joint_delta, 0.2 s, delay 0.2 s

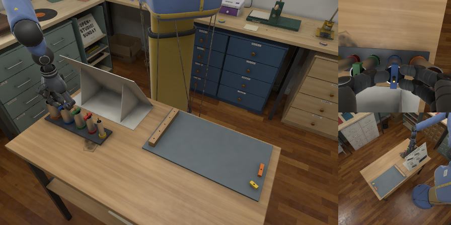R joints 95 95 -121 112 -66 -10 -122, 426 -698 112, 0 0 -100, -69 -73 0, 18, tips 0 -21 158, 15 19 160, -15 19 160. Torso joints 928. Base. Camera 1317 -474 853, -68 22 -70, 28 96 3

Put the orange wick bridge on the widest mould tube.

R509512539521450508516501t500500500i500500500m500500500
